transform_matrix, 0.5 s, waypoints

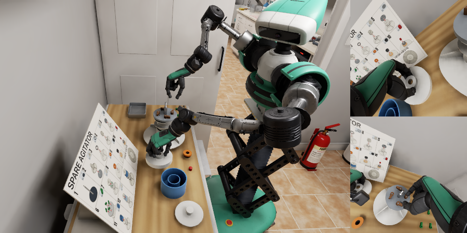R 474 14 253, 5 19 -98, 96 -26 0, 7, tips 15 31 124, 15 63 125, 6 44 75, -10 40 66, -21 39 59. L 540 216 87, 1 1 -100, -100 0 -1, 30, tips 15 -23 125, 23 -68 126, 6 -68 125, -10 -43 56, -22 -42 51. Base. Camera 571 923 751, -10 -83 -56, -99 8 6
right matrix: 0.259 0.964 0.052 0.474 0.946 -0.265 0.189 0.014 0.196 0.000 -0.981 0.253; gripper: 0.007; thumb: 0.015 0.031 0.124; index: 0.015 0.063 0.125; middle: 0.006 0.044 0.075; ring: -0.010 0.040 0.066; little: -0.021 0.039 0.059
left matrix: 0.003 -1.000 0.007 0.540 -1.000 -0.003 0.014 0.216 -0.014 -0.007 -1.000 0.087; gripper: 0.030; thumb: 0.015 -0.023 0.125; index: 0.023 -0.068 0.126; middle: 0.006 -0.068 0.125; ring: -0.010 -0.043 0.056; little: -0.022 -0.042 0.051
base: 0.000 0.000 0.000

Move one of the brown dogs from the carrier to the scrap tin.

right matrix: 0.258 0.965 0.053 0.475 0.946 -0.264 0.190 0.013 0.197 0.001 -0.980 0.174; gripper: 0.008; middle: 0.006 0.043 0.075
left gripper: 0.016; thumb: 0.016 -0.041 0.121; index: 0.022 -0.056 0.123; middle: 0.007 -0.061 0.123; ring: -0.011 -0.043 0.055; little: -0.021 -0.041 0.051
